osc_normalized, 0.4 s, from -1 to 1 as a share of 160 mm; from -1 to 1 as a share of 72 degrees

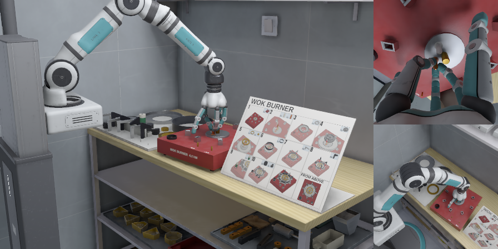R 610 -173 108, 0 0 -100, 27 -96 0, 6, tips 0 -11 146, 98 -32 141, 6 8 146, -7 9 146, -90 -29 145. Base. Camera -443 -1584 626, 53 80 -28, 84 -55 -1

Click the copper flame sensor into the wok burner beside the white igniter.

[0.002, -0.004, -0.003, 0.000, 0.000, 0.000, 1.00, 0.000, 0.000, 0.000, 0.000, 0.000, 0.000, 0.000, 0.000, 0.000, 0.000, 0.000, 0.000, 0.000, 0.000, 0.000, 0.000, 0.000, 0.000]
